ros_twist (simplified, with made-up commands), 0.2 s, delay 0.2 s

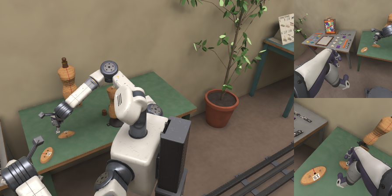R 594 -86 917, 14 17 -98, 77 -64 0, 34, tips 15 13 111, 15 81 111, 6 43 74, -10 40 66, -21 39 59. L 320 331 1162, 0 -42 -91, -100 0 0, 34, tips 15 -13 111, 15 -81 112, 6 -44 74, -10 -41 66, -21 -39 59. Base. Camera -241 698 1889, 28 -76 -59, -94 -35 1

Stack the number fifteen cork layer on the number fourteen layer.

right_twist: {linear: {x: 0.028, y: 0.099, z: -0.093}, angular: {x: -0.04, y: 0.04, z: -0.71}}
right_gripper: {position: 0.034}
right_thumb: {thumb_x: 0.000, thumb_y: 0.000, thumb_z: 0.000}
right_index: {index_x: 0.000, index_y: 0.000, index_z: 0.000}
right_middle: {middle_x: 0.000, middle_y: 0.000, middle_z: 0.000}
right_ring: {ring_x: 0.000, ring_y: 0.000, ring_z: 0.000}
right_little: {little_x: 0.000, little_y: 0.000, little_z: 0.000}
left_twist: {linear: {x: 0.000, y: 0.000, z: 0.000}, angular: {x: 0.00, y: 0.00, z: 0.00}}
left_gripper: {position: 0.034}
left_thumb: {thumb_x: 0.000, thumb_y: 0.000, thumb_z: 0.000}
left_index: {index_x: 0.000, index_y: 0.000, index_z: 0.000}
left_middle: {middle_x: 0.000, middle_y: 0.000, middle_z: 0.000}
left_ring: {ring_x: 0.000, ring_y: 0.000, ring_z: 0.000}
left_little: {little_x: 0.000, little_y: 0.000, little_z: 0.000}
cmd_vel: {linear: {x: 0.000, y: 0.000}, angular: {z: 0.00}}
